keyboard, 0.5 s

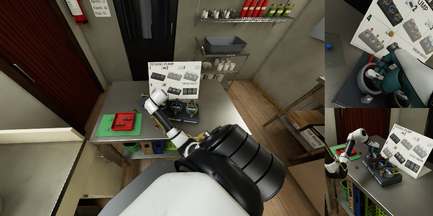R -11 586 533, 1 100 8, 17 -8 98, 11, tips 15 34 123, 23 60 125, 6 60 124, -10 43 56, -22 42 51. Base. Head -40 50. Camera 682, 0 77 64, 100 0 0

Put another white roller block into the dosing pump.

> f6 s1 x11
